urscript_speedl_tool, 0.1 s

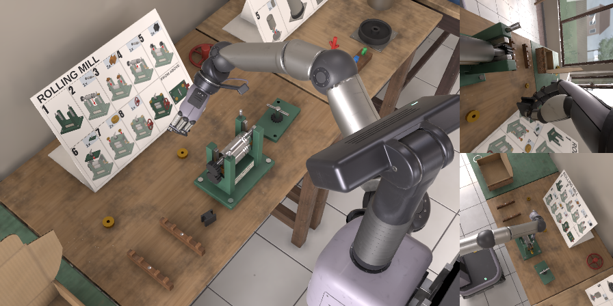R -110 1053 858, -42 89 16, -36 0 -93, 15, tips 12 28 106, 18 56 107, 3 56 107, -10 70 102. Base. Camera 1241, 0 81 59, 100 0 0

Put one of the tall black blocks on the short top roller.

speedl(in_tool([0.106, 0.032, -0.102, 0.16, 0.00, 0.31]), a=5)
rq_move(254)
set_thumb([0.000, 0.000, 0.000])
set_index([0.000, 0.000, 0.000])
set_middle([0.000, 0.000, 0.000])
set_ring([0.000, 0.000, 0.000])
set_base([0.000, 0.000, 0.00])
